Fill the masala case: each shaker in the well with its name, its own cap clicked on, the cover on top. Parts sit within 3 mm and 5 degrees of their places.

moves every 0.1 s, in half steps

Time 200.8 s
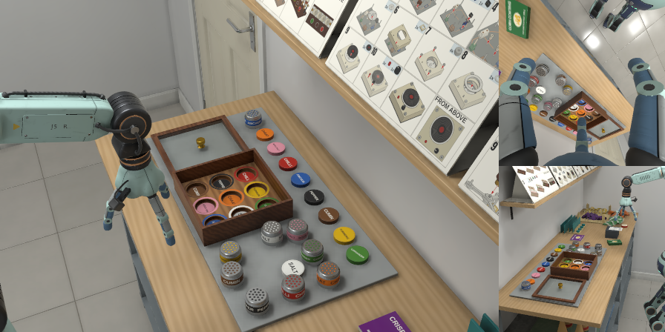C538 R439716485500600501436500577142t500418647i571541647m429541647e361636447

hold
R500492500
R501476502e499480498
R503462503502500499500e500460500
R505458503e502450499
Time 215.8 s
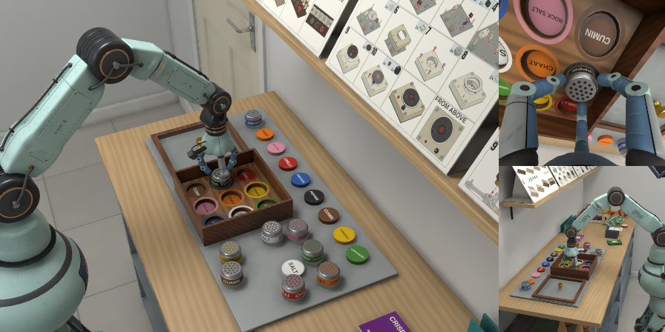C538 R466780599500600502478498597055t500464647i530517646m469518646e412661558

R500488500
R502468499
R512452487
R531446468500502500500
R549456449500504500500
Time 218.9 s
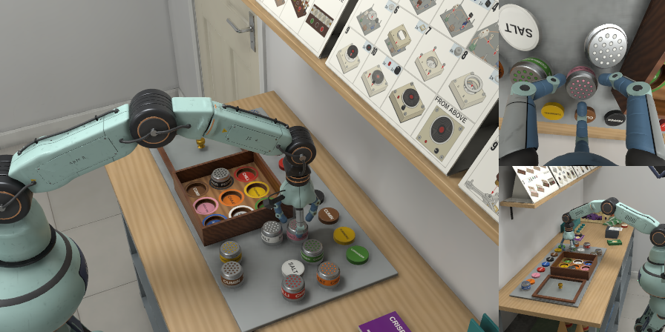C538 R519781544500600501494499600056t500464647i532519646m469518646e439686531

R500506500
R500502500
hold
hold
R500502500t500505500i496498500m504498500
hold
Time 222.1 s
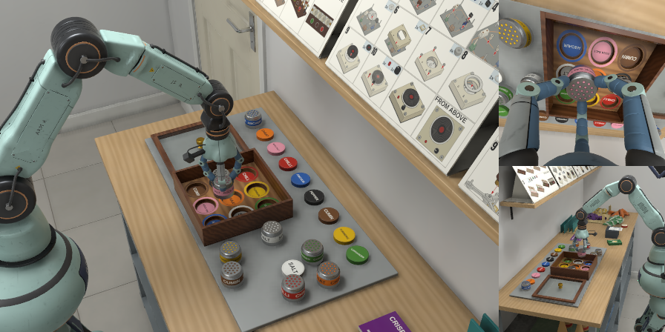C538 R468760568500600501495499600043t500470646i525515646m474515646e405646539

R418508537
R439514527
R460516519
R482512507
hold
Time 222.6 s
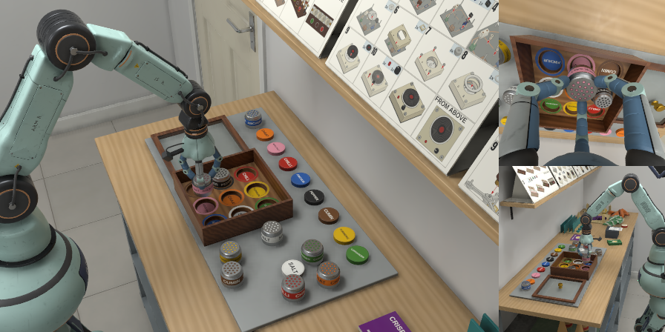C538 R456764573500600501495499600043t500470646i525515646m474515646e399642541

R500500500
hold
hold
R500514500
R502530499
R500542497503500500500
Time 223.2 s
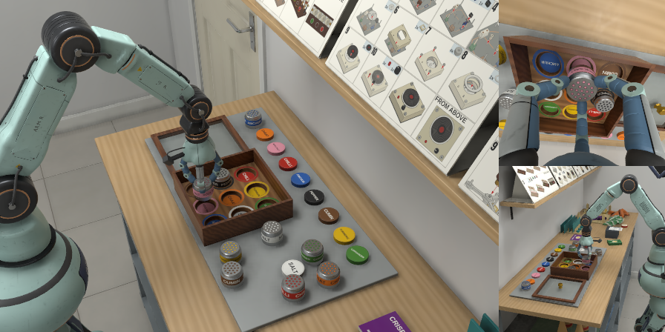C538 R457768573500600502495498600043t500470646i525515646m474515646e401644542

R500544500
R499538498
R500530500
R500522500
R500516500
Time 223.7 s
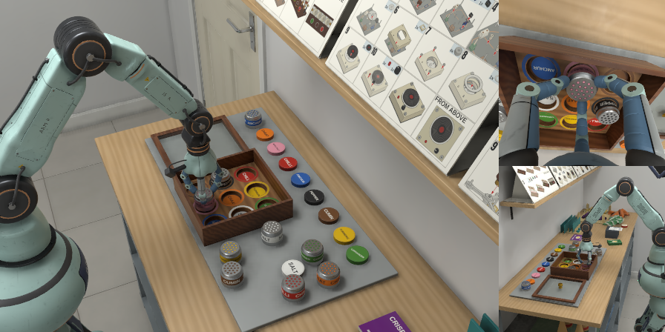C538 R456777573500600502495498600043t500470646i525515646m474515646e406648544

R500514500
R500514500
R500512500
R500510500
R500506500
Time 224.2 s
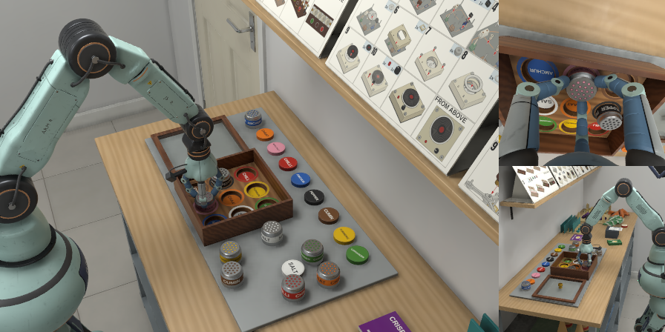C538 R456780573500600502495498600043t500471646i525515646m475515646e408650545

Rt500515495i481491492
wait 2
Rt500507498i490495497m510494497
Rt500499500i500499500m500499500
R500500500t500498500i502501500m498501500
R500496500t500496500i503502500m497502500
R500480500t500496500i503502500m497502500
R502460496
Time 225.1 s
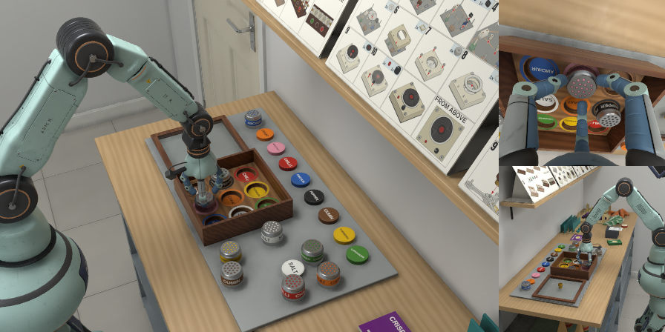C538 R457777573500600503495497600052t500466646i529517646m471517646e407649545

R509448474500494500500t500498500i502501500m498501500
R519450449500486500500i502501500m498501500
R530466428500478500500t500499500
R535484416500474500500
R536496413498470501500
